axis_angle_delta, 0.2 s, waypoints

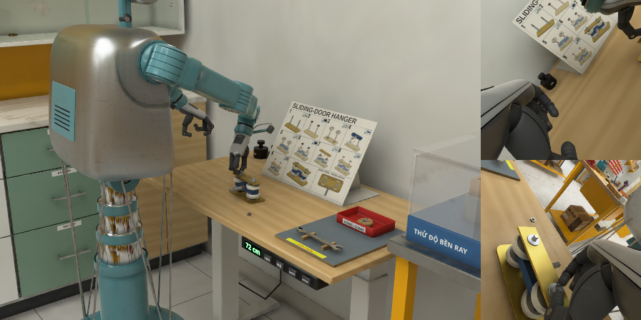R 428 -69 69, -1 0 -100, -90 -44 1, 3, tips 17 32 106, 18 57 108, 6 43 74. L 427 194 142, 0 0 -100, -94 34 0, 27, tips 16 -18 106, 17 -76 107, 6 -44 74. Base. Camera -743 -1645 749, 57 76 -31, 80 -60 0

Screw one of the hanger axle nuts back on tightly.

right position: 0.1 0.1 0.0; rotation: 0.00 0.00 -1.00 35.0; gripper: 0.1; thumb: 0.0 0.3 -0.1; index: 0.0 -0.3 -0.1; middle: 0.0 0.0 -0.5
left position: 0.0 0.0 0.0; rotation: -0.11 0.38 0.92 0.5; gripper: 2.8; thumb: -0.1 0.0 0.1; index: 0.0 -0.1 0.0; middle: 0.0 0.0 0.0
base: 0.0 -0.1 0.0
